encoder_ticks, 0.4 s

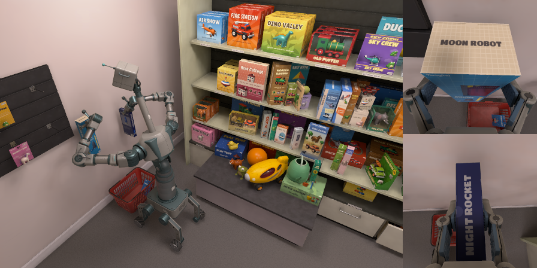R joints 137 49 -96 116 76 -80 -112, 593 -195 970, 67 -1 -75, 0 -100 1, 34. L joints 107 43 -52 116 53 -101 -123, 610 197 1043, 83 0 -56, 1 -100 1, 92. Torso joints 145. Base. Camera -1070 1096 2153, 44 -68 -59, -84 -54 0
3603,2608,952,3371,2911,1137,777,34,3260,2532,1456,3373,2652,905,653,92,145,0,0,2048

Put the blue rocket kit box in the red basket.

3523,2593,896,3467,2782,1173,909,31,3260,2533,1456,3374,2651,905,654,86,145,0,0,2048
